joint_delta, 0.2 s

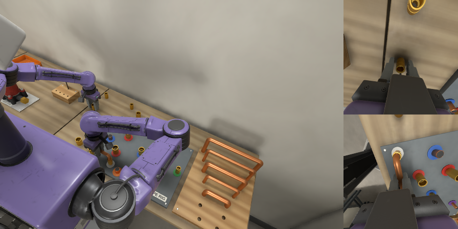R joints 87 15 76 118 -71 -94 44, 302 31 941, 0 0 -100, 100 -3 0, 13. L joints 87 45 67 79 -65 -77 55, 564 287 873, 0 0 -100, 0 -100 0, 36. Torso joints 828. Base. Camera -39 -369 1741, 66 18 -73, 40 -91 14

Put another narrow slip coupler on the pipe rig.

R498501498499496502499487 L501501500499501499499464 B500500500
